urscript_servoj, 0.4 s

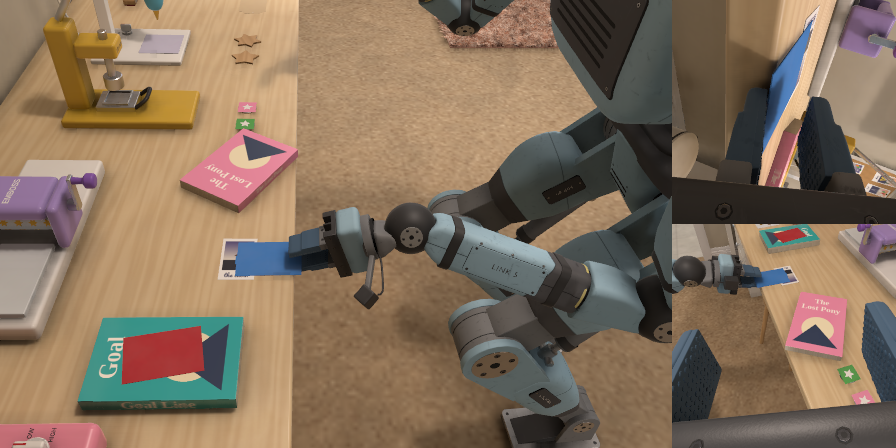R joints 17 32 -3 124 -87 67 -45, 505 -219 1056, 31 93 -20, 94 -28 19, 94. L joints -6 6 -12 112 -18 -35 113, 569 231 774, 95 0 -31, 31 0 95, 24. Torso joints 251. Camera 563 852 1434, -5 -72 -69, -100 4 4
servoj([0.2978, 0.5582, -0.0557, 2.1691, -1.5235, 1.1780, -0.7854]) # right
rq_move(0) # right
servoj([-0.1123, 0.1000, -0.2092, 1.9527, -0.3217, -0.6124, 1.9741]) # left
rq_move(190) # left
set_torso([0.251])

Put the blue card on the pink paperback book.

servoj([-0.0929, 0.1039, -0.2123, 1.9811, -0.3009, -0.6577, 1.9575]) # left
